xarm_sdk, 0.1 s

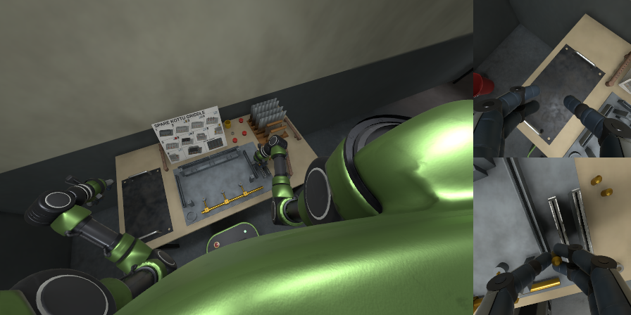R 438 -325 109, 0 0 -100, -22 -98 0, 0, tips 0 -8 144, 12 10 146, -12 7 145. L 481 413 356, 32 30 -90, 57 -82 -7, 30, tips 0 24 146, 12 -23 147, -12 -23 147. Base. Camera 93 -25 1003, 44 -19 -88, -39 -92 0
right.set_servo_cartesian([437.8, -324.9, 108.9, 179.8, 0.0, -12.8])
right.set_gripper_position(0)
right.move_thumb(0.0, -7.9, 144.5)
right.move_index(11.5, 10.0, 146.1)
right.move_middle(-11.5, 6.9, 145.3)
left.set_servo_cartesian([481.2, 413.3, 356.4, -175.8, -25.7, 33.3])
left.set_gripper_position(202)
left.move_thumb(0.0, 23.8, 145.5)
left.move_index(11.5, -23.3, 146.7)
left.move_middle(-11.5, -23.3, 146.7)
base.move(0.0, 0.0, 0.0)

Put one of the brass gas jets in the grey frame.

right.set_servo_cartesian([419.4, -251.3, 122.6, 180.5, 0.3, 5.7])
right.move_thumb(0.0, -2.3, 142.2)
right.move_index(11.5, 3.5, 143.6)
right.move_middle(-11.5, 4.9, 144.0)
left.set_servo_cartesian([481.0, 413.1, 356.6, -175.7, -25.7, 33.2])
left.move_thumb(0.0, 23.9, 145.2)
left.move_index(11.5, -23.3, 146.2)
left.move_middle(-11.5, -23.3, 146.2)
base.move(0.0, -0.1, 0.0)
